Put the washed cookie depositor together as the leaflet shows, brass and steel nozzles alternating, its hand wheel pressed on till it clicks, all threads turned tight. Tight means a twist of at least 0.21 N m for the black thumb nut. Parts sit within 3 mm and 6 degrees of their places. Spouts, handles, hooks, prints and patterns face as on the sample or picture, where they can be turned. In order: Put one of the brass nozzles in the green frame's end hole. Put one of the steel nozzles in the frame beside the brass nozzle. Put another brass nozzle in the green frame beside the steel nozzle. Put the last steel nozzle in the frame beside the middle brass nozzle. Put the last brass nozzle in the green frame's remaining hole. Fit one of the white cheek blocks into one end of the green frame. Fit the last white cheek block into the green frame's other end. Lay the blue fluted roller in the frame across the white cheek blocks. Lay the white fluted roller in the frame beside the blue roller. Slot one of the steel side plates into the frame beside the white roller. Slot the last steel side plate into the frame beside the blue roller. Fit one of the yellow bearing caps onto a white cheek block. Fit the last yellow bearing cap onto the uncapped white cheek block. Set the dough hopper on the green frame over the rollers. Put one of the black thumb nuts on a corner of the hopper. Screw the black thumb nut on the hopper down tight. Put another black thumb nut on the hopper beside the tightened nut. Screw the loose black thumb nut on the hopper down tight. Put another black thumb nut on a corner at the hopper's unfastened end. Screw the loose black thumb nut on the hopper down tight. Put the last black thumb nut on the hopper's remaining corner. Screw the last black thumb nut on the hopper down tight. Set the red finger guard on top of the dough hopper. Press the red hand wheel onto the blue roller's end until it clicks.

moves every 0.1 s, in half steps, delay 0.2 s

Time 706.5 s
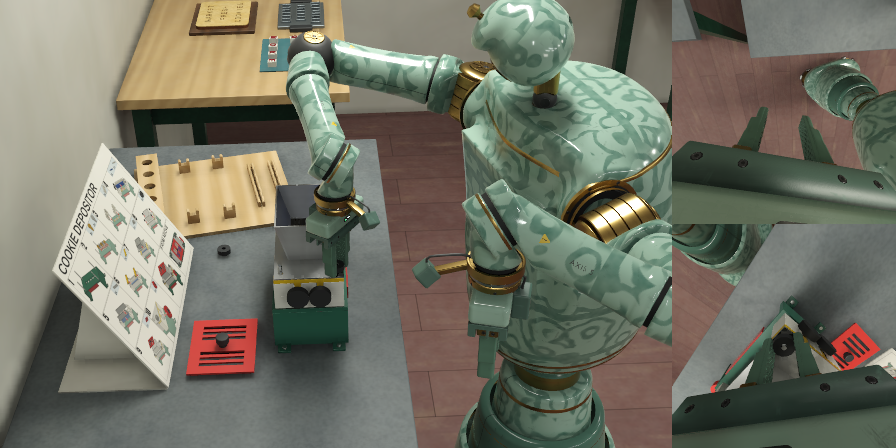C534 R493743575498600500436499423026e484673646 L543702471500600500525500597043e605667439

R499500503500608500500
R499500503500610500500
R498500504500610500500
R498500504500610500500
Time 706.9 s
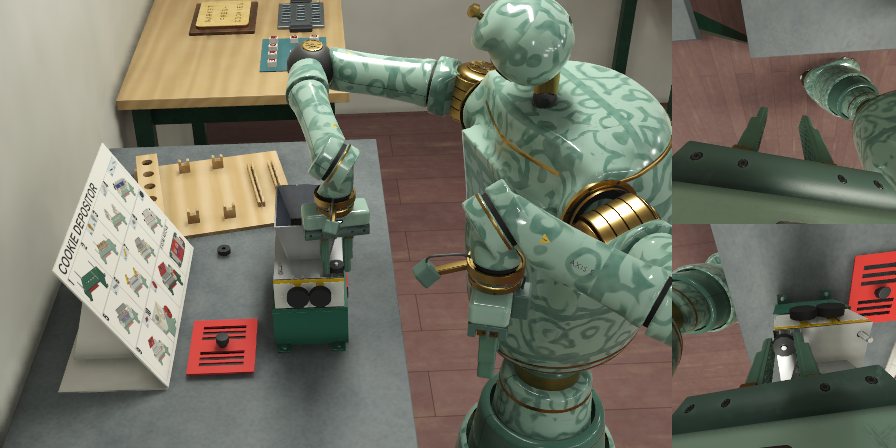C534 R493743575498600501400498494026e483678647 L543702471500600500525500597043e605667439

R498498504500610500500
R498498504500610500500
R498498504498610501500
R498498504498610501500
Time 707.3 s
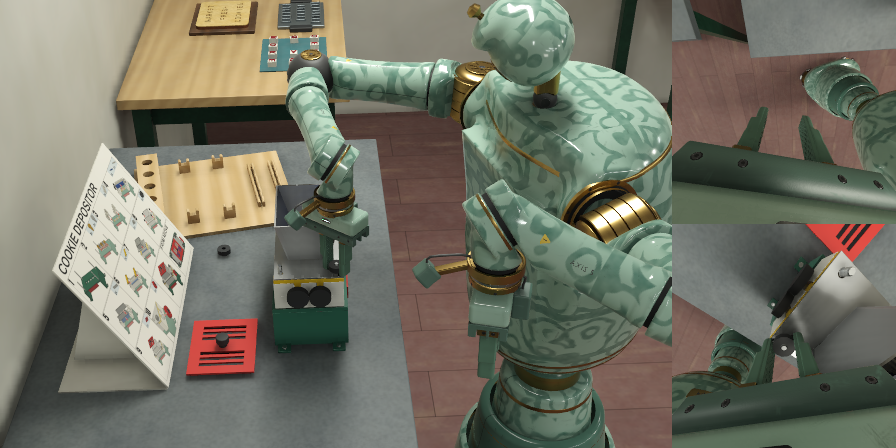C534 R493743575499600501428499569026e483683647 L543702471500600500525500597043e605667439

R498498504500610500500
R498498504500608500500
R498498504498608501500
R498498504498610501500
